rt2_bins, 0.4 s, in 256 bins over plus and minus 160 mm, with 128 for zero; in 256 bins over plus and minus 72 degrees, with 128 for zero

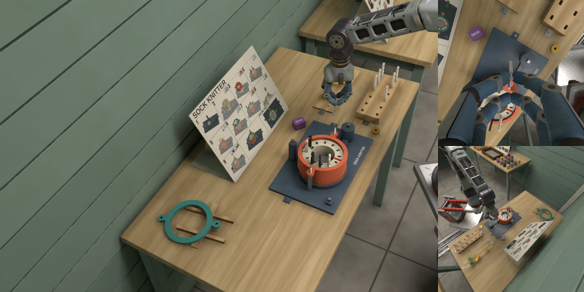R 653 -276 220, 0 -1 -100, -99 10 0, 0, tips 19 -7 146, 18 9 146, -18 4 145, -18 -5 145. Camera 1029 940 1335, 2 -69 -72, -99 8 -10

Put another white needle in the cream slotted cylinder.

0 177 168 152 128 128 150 255 128 128 128 128 128 128 128 128 128 128 128 128
